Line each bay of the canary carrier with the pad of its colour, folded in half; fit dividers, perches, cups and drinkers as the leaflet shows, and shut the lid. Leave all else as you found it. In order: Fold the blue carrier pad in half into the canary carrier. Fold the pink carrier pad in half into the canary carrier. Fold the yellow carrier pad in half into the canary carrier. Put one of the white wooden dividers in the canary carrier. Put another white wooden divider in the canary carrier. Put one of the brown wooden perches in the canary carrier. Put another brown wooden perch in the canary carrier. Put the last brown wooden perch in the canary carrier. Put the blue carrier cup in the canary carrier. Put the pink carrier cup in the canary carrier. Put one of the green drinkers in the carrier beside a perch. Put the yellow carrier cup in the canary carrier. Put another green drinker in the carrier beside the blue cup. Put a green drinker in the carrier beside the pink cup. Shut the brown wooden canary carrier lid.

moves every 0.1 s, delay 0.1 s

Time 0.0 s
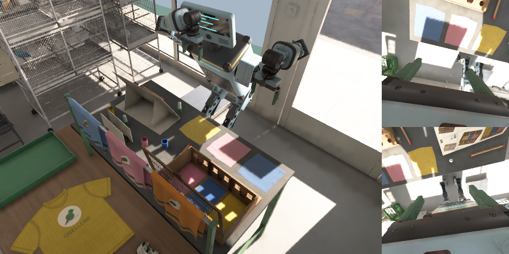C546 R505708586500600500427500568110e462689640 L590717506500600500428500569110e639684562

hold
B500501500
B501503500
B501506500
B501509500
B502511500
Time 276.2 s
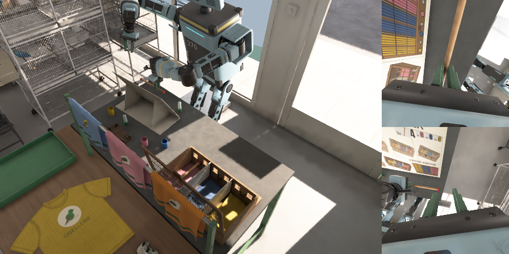C546 R403733641485598487404488526034e410680725 L445792624493600506565500576011e499724564

L506459488500494499500
L508460487500493500500
L508461487500492500500
L508460487500492500500e507476486
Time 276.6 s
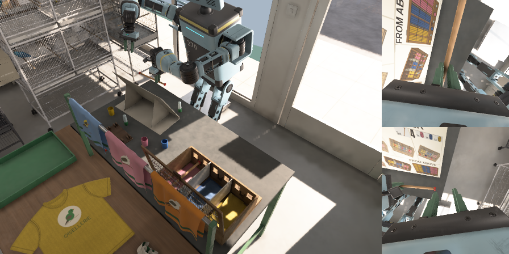C546 R403733641485598487404488526034e410680725 L448774619492600505557500582011e501716558

L508460487500493500500
L508460487500493500500
L508461487500492499500
L508460486500492499500
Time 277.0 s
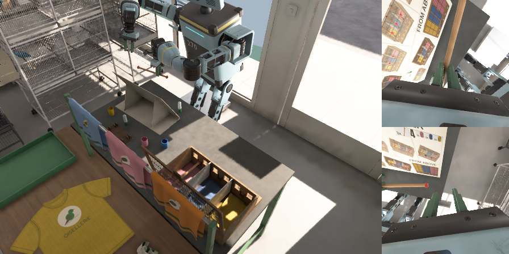C546 R403733641485598487404488526034e410680725 L452757613492600504547500588011e504706552

L508463482500491500500
L507473473500488500500
L507484464500485500500
L507491459500483500500e524493479
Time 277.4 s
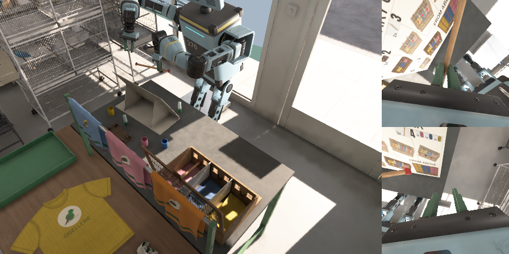C546 R403733641485598487404488526034e410680725 L455743603491600503532500595011e510698546

L506493458500483500500e525493480
L506493458500483500500
L506493458500483500500
L506494458500483500500
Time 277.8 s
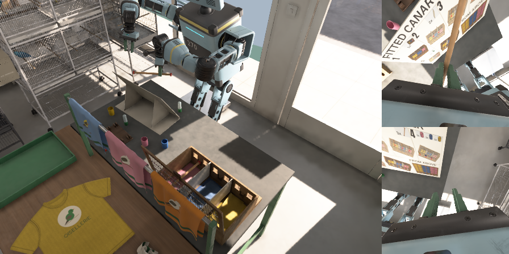C546 R403733641485598487404488526034e410680725 L458739585491600500506500600011e521696537

L506494457500484500500
L506493457500483500500
L506493460500484500500
L505495468499487500500
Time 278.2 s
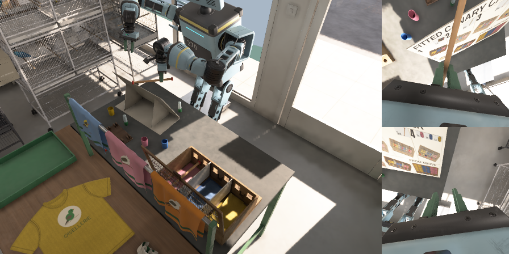C546 R403733641485598487404488526034e410680725 L461736566491600499480499598011e531695531

L503497478499491500500
L501498489
L500499497500499500500
hold
